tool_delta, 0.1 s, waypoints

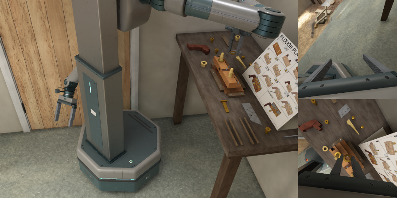R 476 885 1363, 0 100 1, 81 0 -58, 33. L -498 1454 1353, -18 77 -61, -79 26 56, 128. Base. Camera 1845, 2 67 74, 100 -3 0

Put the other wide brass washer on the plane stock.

R458524494500499500490 L500500500500498500500 B500500500
